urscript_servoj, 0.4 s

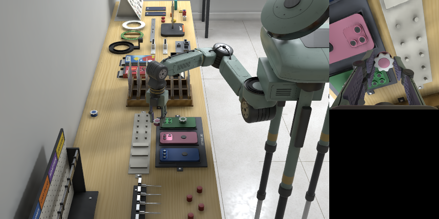R joints 77 99 -79 118 102 -95 -28, 630 -125 75, 1 -1 -100, 94 -34 2, 36. Torso joints 617. Base. Camera 591 1365 1120, 0 -83 -55, -100 0 -1
servoj([1.3437, 1.7277, -1.3784, 2.0572, 1.7824, -1.6623, -0.4827])
rq_move(178)
set_torso([0.617])
set_base([0.000, 0.000, 0.0000])

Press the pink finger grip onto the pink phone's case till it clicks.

servoj([1.4539, 1.7241, -1.3102, 2.3825, 1.8612, -1.6368, -0.2631])
rq_move(198)
set_base([0.000, 0.000, -0.0001])
